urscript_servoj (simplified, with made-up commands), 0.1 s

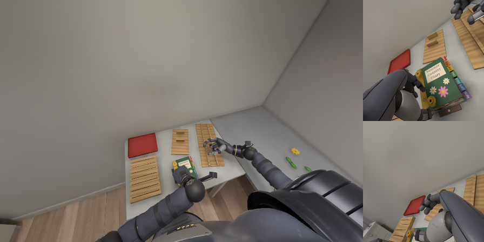R joints -15 38 1 83 133 -57 -25, 408 -273 163, 0 98 -17, 100 0 0, 38, tips 15 20 124, 24 73 125, 7 73 125, -10 40 66, -21 39 60. L joints 14 -2 -77 98 -25 -98 80, 321 -105 93, 1 0 -100, -99 -14 -1, 23, tips 15 -20 125, 15 -73 126, 6 -44 75, -10 -41 66, -21 -39 59. Torso joints 910. Base. Camera 126 -25 771, 64 -21 -74, -31 -95 0
right: servoj([-0.2685, 0.6669, 0.0093, 1.4490, 2.3296, -0.9959, -0.4430])
right: rq_move(154)
right: set_thumb([0.015, 0.020, 0.124])
right: set_index([0.024, 0.073, 0.125])
right: set_middle([0.007, 0.073, 0.125])
right: set_ring([-0.010, 0.040, 0.066])
right: set_little([-0.021, 0.039, 0.060])
left: servoj([0.2374, -0.0290, -1.3369, 1.7034, -0.4284, -1.7078, 1.4028])
left: rq_move(194)
left: set_thumb([0.015, -0.020, 0.125])
left: set_index([0.015, -0.073, 0.126])
left: set_middle([0.006, -0.044, 0.075])
left: set_ring([-0.010, -0.041, 0.066])
left: set_little([-0.021, -0.039, 0.059])
set_torso([0.910])
set_base([0.000, 0.000, 0.0000])

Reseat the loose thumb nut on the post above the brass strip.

right: set_ring([-0.010, 0.041, 0.065])
left: servoj([0.2275, -0.0203, -1.3581, 1.6686, -0.4657, -1.6711, 1.4362])
left: rq_move(195)
left: set_thumb([0.015, -0.021, 0.124])
left: set_index([0.015, -0.072, 0.125])
set_base([0.000, 0.000, -0.0002])
